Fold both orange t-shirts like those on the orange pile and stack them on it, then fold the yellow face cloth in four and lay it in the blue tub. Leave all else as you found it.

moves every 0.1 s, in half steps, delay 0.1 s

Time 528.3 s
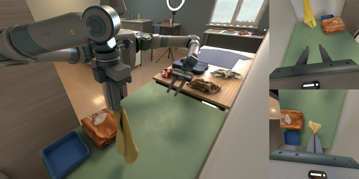C535 R483574330500600500570500429002e402524350 L555622412443557441428501569044e621571532

R558474564500496500500e553472509
R559476566e555476509
R559478566501496497500e556476510
R552484558e550482509
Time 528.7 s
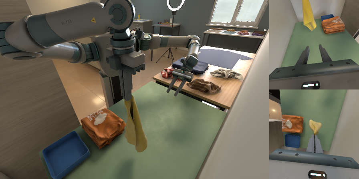C535 R493570340500600500571500430002e410519351 L555622412443557441428501569044e621571532

R541488546
R524492530
hold
R501498506
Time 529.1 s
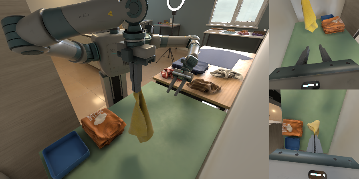C535 R501568348500600500572500431002e416516352 L556622412443557441428501569044e621571532

hold
hold
hold
hold
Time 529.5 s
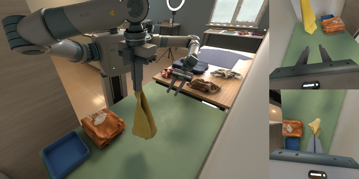C535 R501568349501600500572500431002e417516353 L555622412443557441428501569044e621571532

hold
hold
hold
hold
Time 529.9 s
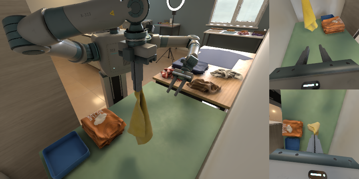C535 R501568349501600500572500431002e417516353 L555622412443557441428501569044e621571532

hold
hold
hold
hold
